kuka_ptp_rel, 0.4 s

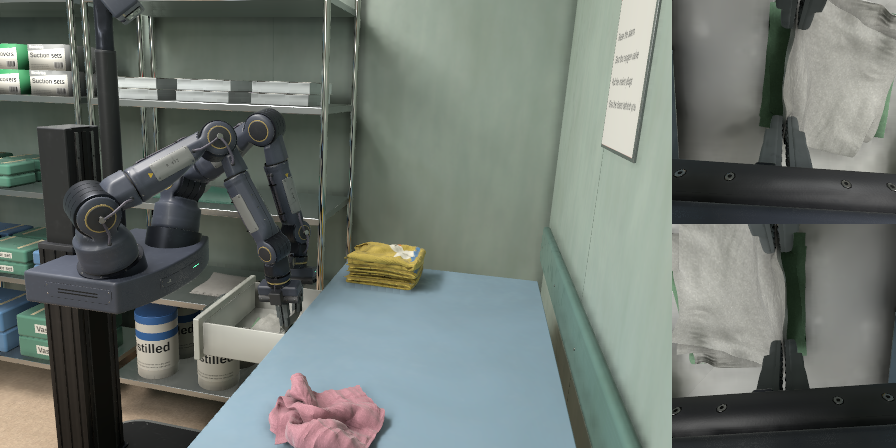R joints -51 79 -35 94 -117 -27 69, 445 64 775, 8 18 -98, 100 2 8, 3. L joints -19 62 -32 108 -116 -19 31, 445 168 775, 9 -16 -98, -100 -2 -9, 4. Torso joints 563. Base. Camera 932 -1293 1409, -24 94 -24, 97 26 3

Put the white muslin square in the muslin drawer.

R: PTP_REL {A1 0.14, A2 0.20, A3 -0.04, A4 -0.32, A5 -0.12, A6 0.01, A7 -0.23}
R: GRIP(3.4)
L: PTP_REL {A1 0.46, A2 -0.02, A3 0.48, A4 -0.03, A5 0.61, A6 0.47, A7 -0.37}
L: GRIP(5.7)
